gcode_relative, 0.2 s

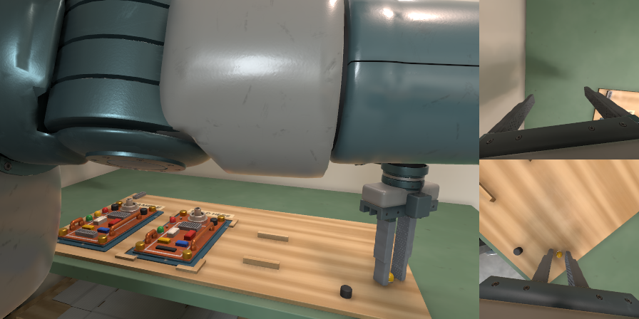R 403 -536 22, 0 0 -100, 51 -86 0, 31. L 804 275 112, 0 0 -100, 8 -100 0, 128. Base. Camera -135 -332 328, 97 13 -20, 14 -99 3

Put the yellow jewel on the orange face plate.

T1 G91 G1 X-0.1 Y0.0 Z-0.3 A0.0 B0.0 C0.0 S0.9
